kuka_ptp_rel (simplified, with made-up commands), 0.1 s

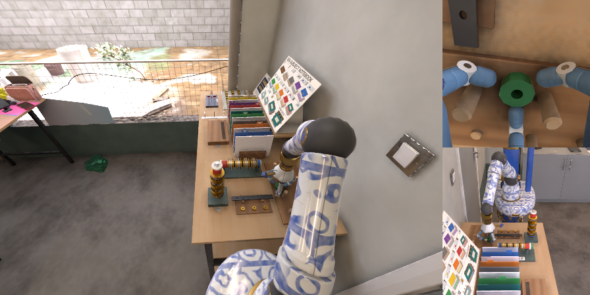R joints 20 40 2 102 -1 38 4, 507 -153 16, 0 0 -100, 93 -37 0, 47, tips 0 -32 132, 27 16 132, -27 16 132. Torso joints 504. Base. Camera 23 146 735, 73 -4 -68, -5 -100 0

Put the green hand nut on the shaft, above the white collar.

GRIP(44.4)
SET_thumb({thumb_x 0.0, thumb_y 1.4, thumb_z 0.0})
SET_index({index_x -2.1, index_y -0.8, index_z 0.7})
SET_middle({middle_x 2.1, middle_y -0.8, middle_z -0.2})
